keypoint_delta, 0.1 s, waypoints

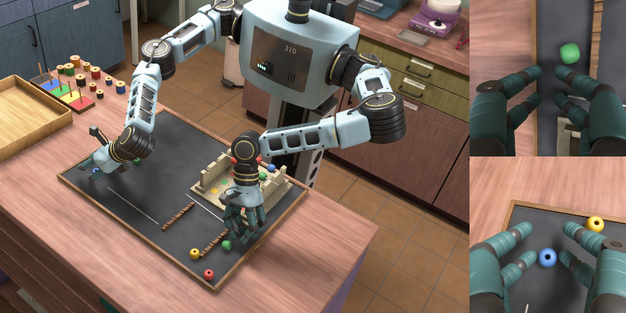R -317 911 934, -64 71 31, 43 0 90, 32, tips 19 -24 131, 19 24 131, -19 21 129, -19 -21 129. L 95 906 723, 4 90 -44, -76 31 58, 12, tips 19 14 131, 19 -14 131, -19 -14 132, -19 14 131. Base. Camera 949, 5 67 74, 100 -8 0

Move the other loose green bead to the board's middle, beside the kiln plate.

R500494500502500504498500496t500500500i500500500m500502501r500497502 L500508500503499498496501503t500500499i500500499m500499500r500501500 B501500500
